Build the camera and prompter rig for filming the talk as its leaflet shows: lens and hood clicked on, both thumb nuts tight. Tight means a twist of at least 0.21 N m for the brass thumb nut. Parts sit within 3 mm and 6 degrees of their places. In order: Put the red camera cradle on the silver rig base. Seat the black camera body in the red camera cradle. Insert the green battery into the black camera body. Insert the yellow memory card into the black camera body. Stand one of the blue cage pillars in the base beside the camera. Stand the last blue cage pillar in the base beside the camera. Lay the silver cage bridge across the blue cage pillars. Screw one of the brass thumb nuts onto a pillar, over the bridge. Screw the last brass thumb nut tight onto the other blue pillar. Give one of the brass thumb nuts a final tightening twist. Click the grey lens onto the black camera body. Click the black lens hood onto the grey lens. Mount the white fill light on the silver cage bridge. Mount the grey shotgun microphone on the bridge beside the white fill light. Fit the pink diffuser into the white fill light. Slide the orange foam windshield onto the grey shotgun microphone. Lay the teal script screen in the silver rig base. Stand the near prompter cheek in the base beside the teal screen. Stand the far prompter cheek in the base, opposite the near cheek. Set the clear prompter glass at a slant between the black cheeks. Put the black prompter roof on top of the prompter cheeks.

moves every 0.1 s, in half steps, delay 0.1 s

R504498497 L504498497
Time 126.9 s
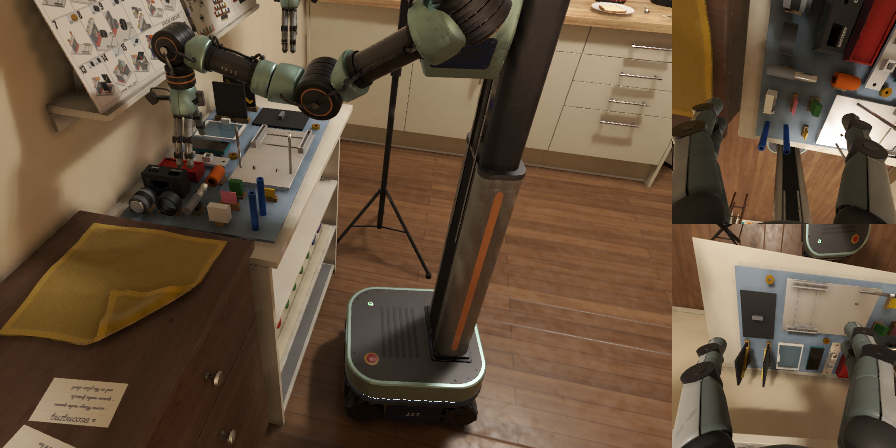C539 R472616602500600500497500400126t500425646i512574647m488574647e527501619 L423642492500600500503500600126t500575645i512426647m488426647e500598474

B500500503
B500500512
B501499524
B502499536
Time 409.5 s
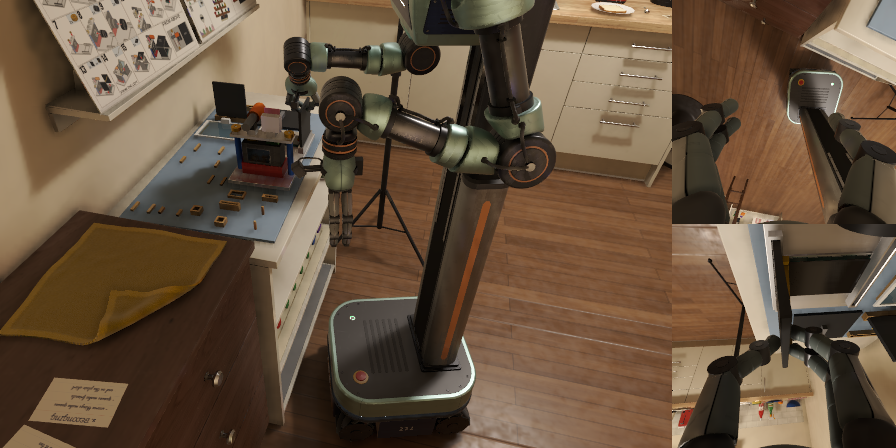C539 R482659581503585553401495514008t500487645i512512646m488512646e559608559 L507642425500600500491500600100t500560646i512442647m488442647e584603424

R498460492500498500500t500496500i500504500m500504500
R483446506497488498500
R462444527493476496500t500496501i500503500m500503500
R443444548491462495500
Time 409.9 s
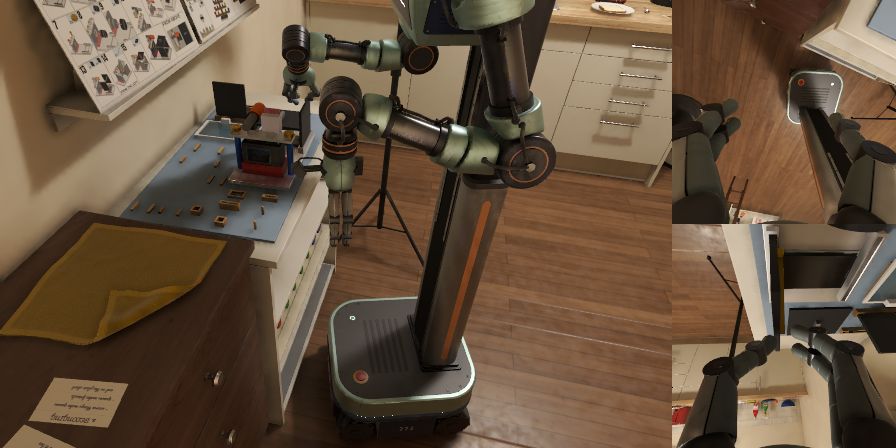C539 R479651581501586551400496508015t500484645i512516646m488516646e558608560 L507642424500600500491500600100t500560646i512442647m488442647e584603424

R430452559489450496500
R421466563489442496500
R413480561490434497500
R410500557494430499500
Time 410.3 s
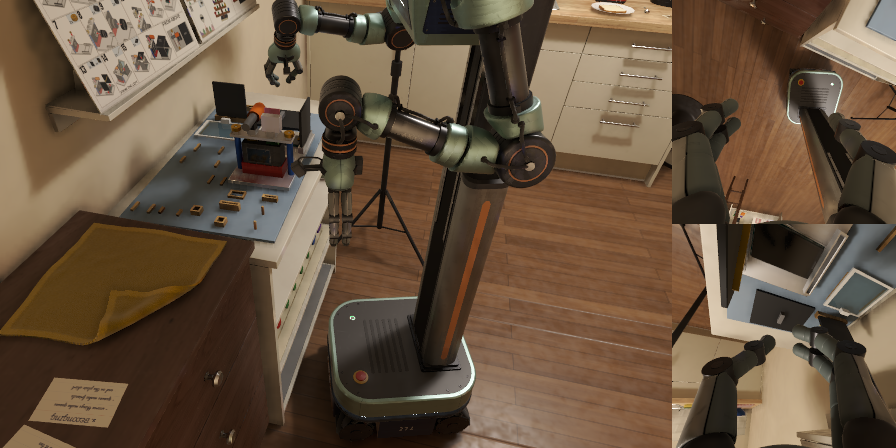C539 R463642593486589543404499471019t500482646i512517646m488517646e548601587 L507641425500600500491500600100t500560646i512442647m488442647e584603424

R410516555496428500500
R412528554498426503500
R414534555501428507500
R417536559504432509500
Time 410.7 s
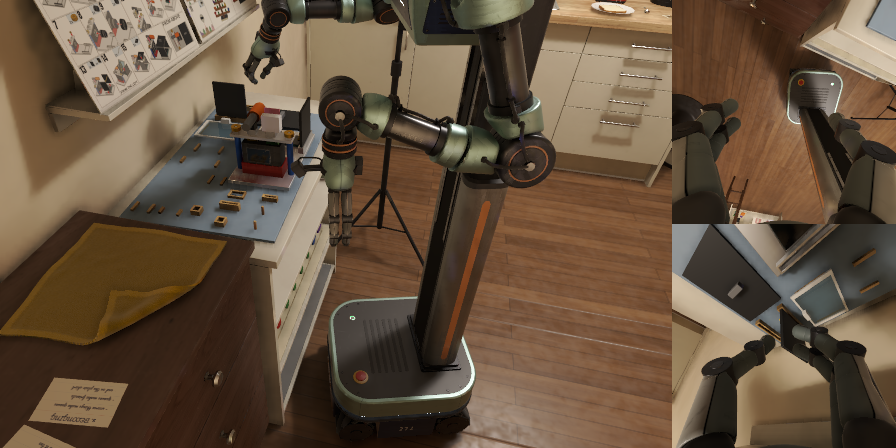C539 R441647606465590526437498422019t500482646i512517646m488517646e540588606 L507642425500600500491500600100t500560646i512442647m488442647e584603424

R418534564508436511500
R424528565508444511500
R434520559508456511500
R452514544507468508500
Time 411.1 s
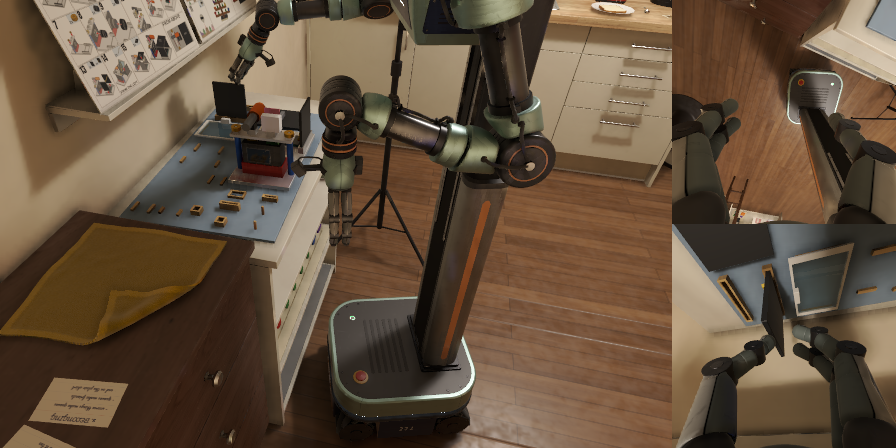C539 R425653618452587514470498404019t500482646i512517646m488517646e533587607 L507641425500600500491500600100t500560646i512442647m488442647e584603424

R472508525504482505500
R489504512
R499500502
hold
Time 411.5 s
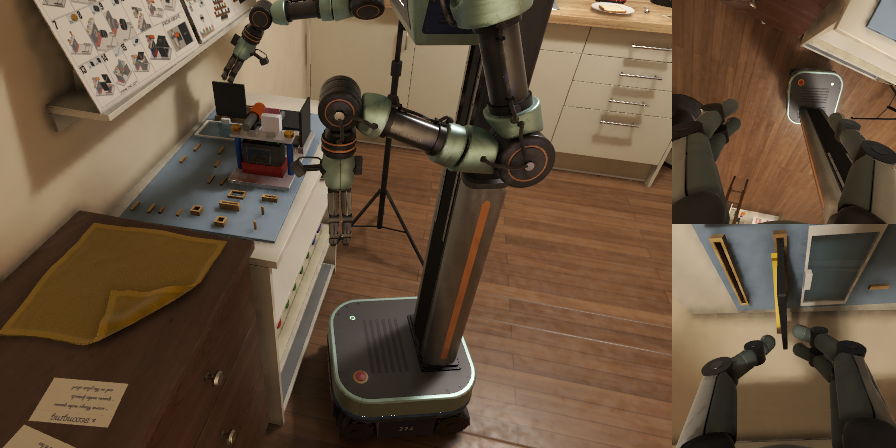C539 R419654624448585510482500402019t500482646i512517646m488517646e527587606 L507642425500600500491500600100t500560646i512442647m488442647e584603424

hold
hold
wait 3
R504496497
hold
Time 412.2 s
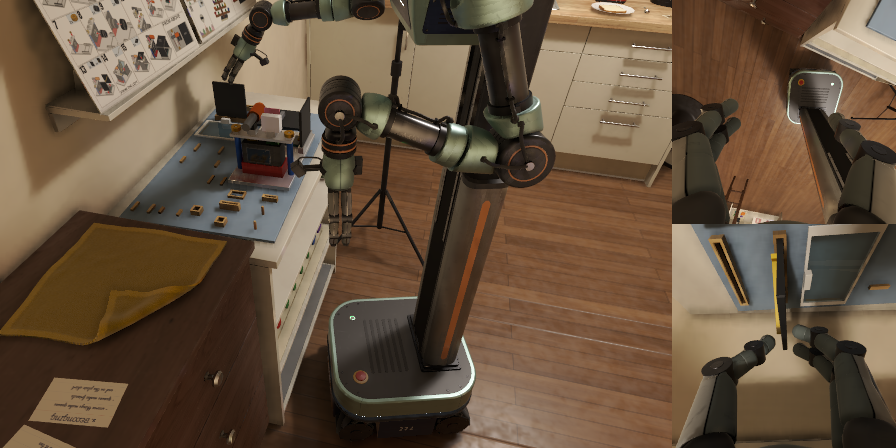C539 R419655624448585510481500402019t500482646i512517646m488517646e527587605 L507642425500600500491500600100t500560646i512442647m488442647e584603424

hold
hold
R500508500
R497518501
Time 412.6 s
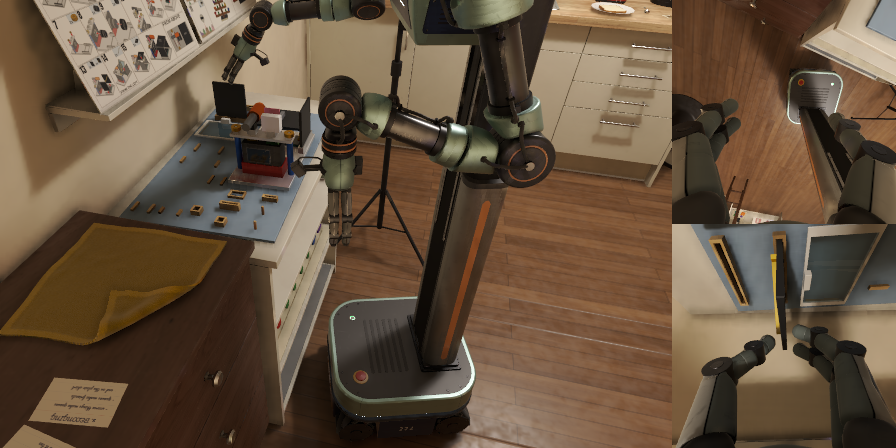C539 R420655624448585510481500402019t500482646i512517646m488517646e527587605 L507641425500600500491500600100t500560646i512442647m488442647e584603424

R496524500
R494524499t500504500i500496500m500496500
R497522498t500505500i500495500
R497516498t500505500m500495500
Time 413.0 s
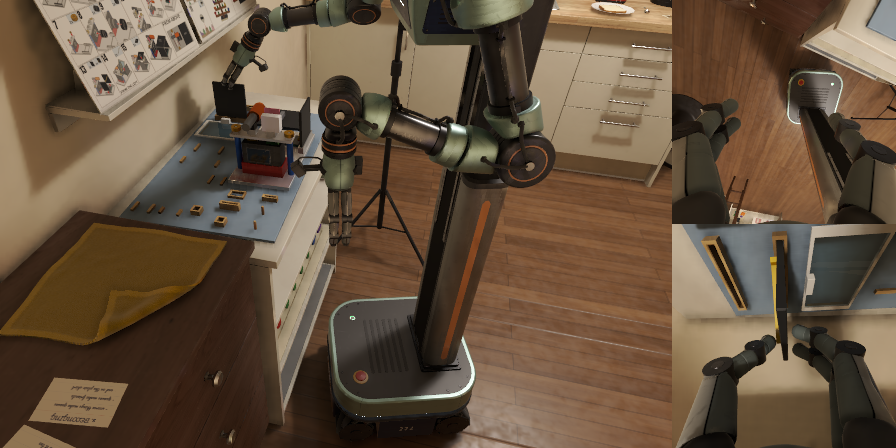C539 R418661624448585510481500402013t500484646i512515647m488515646e523590601 L507642425500600500491500600100t500560646i512442647m488442647e584603424

R498508499t500505500i500495500m500495500
Rt500505500i500495500m500495500
Rt500505500i500495500m500495500
R504494497t500501500i500499500m500499500
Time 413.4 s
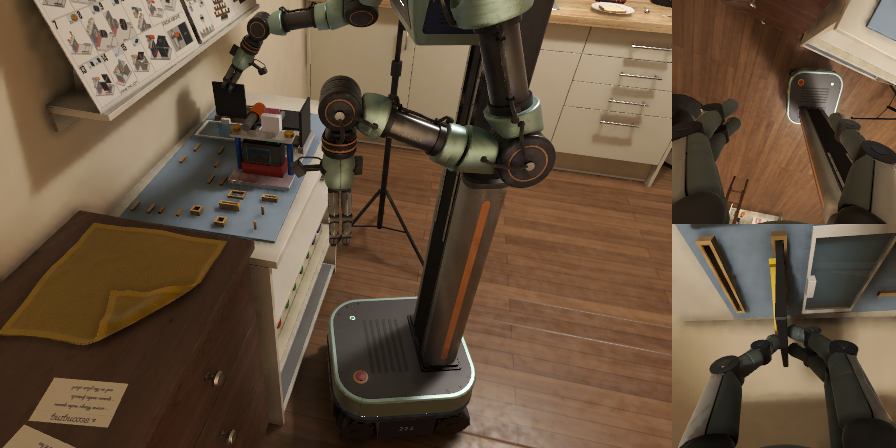C539 R418662624448585510481500402005t500489646i512511647m488511647e522590600 L507641425500600500491500600100t500560646i512442647m488442647e584603424

R503486499t500514493i500490495m500490495
R502476501t500526484i500481490m500481490
R503472499t500533477i500474485m500474485
R504474497m500475486
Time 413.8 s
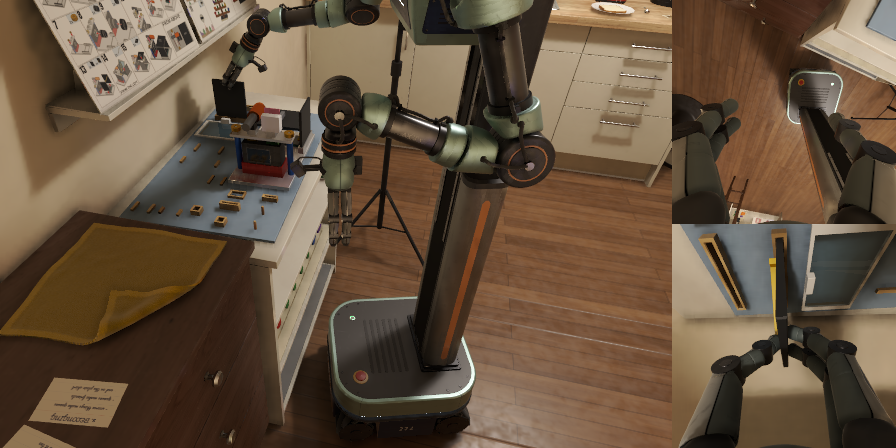C539 R418659624448585510481500402002t500491645i512510646m488510646e523590602 L507642425500600500491500600100t500560646i512442647m488442647e584603424

Rt500531479i500474486
Rm500474486
R501496498500498500500
hold
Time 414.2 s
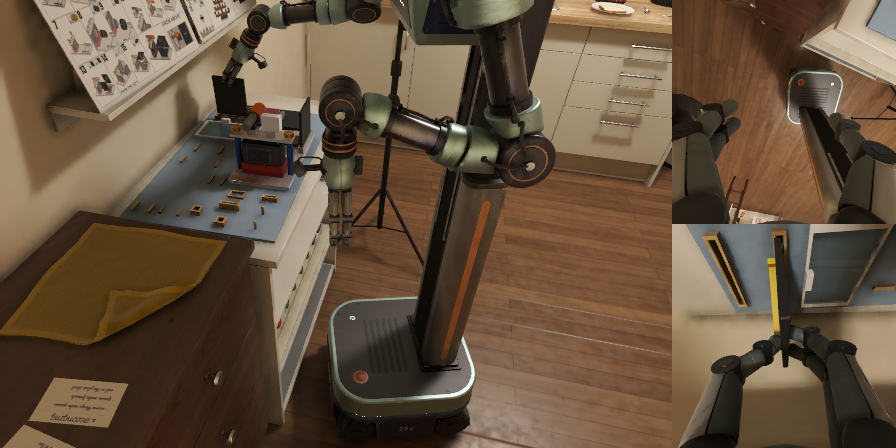C539 R418657624448585510482500402001t500491644i512510646m488510646e524589603 L507641425500600500491500600100t500560646i512442647m488442647e584603424

hold
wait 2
R503496499
R503494499
hold
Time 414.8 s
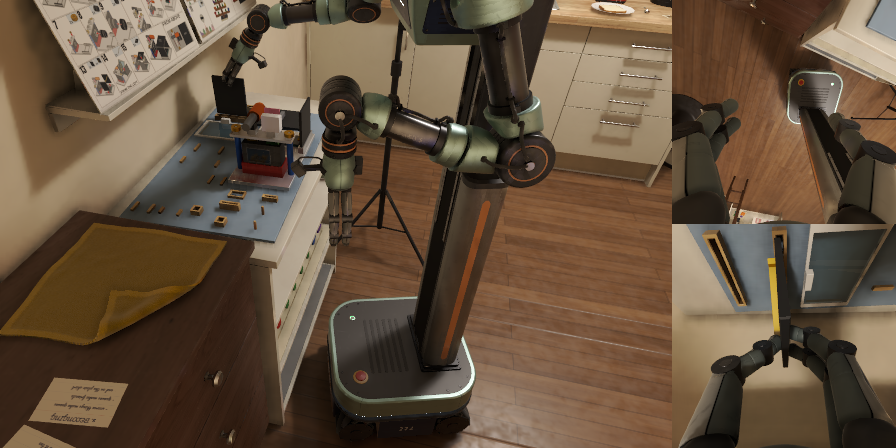C539 R418657624448585509482500402001t500491644i512510646m488510646e524588603 L507641425500600500491500600100t500560646i512442647m488442647e584603424

R503496499
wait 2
R513490485498512499500
R524482470496526495500
R534476455493542492500
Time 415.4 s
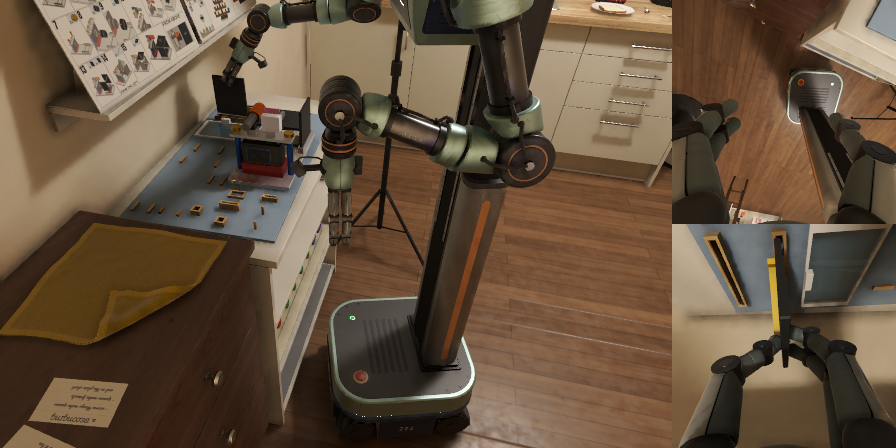C539 R418657623449585511479500402001t500491644i512510646m488510646e525588603 L507641425500600500491500600100t500560646i512442647m488442647e584603424

R539474446492556489500
R540474442492568489500
R539474439493578492500
R538476436498582495500
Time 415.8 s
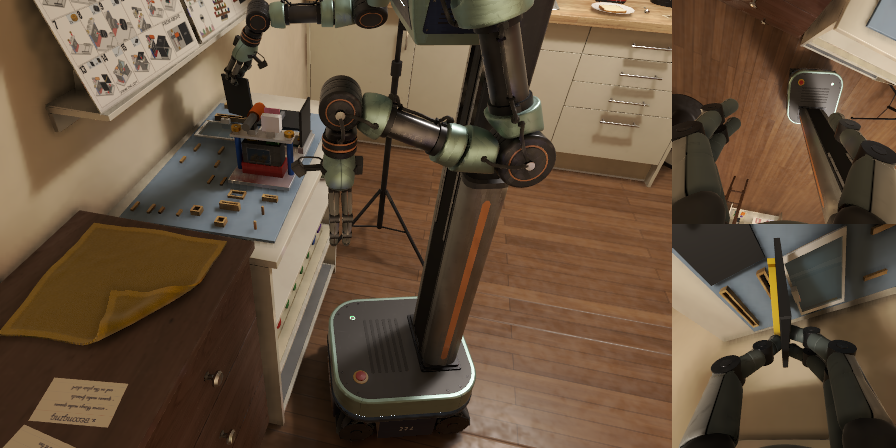C539 R426652613462589524443497418001t500491644i512510646m488510646e528592600 L507641425500600500491500600100t500560646i512442647m488442647e584603424

R538482436502582497500
R539490435507584499500
R542498434511582501500
R543506432513576505500
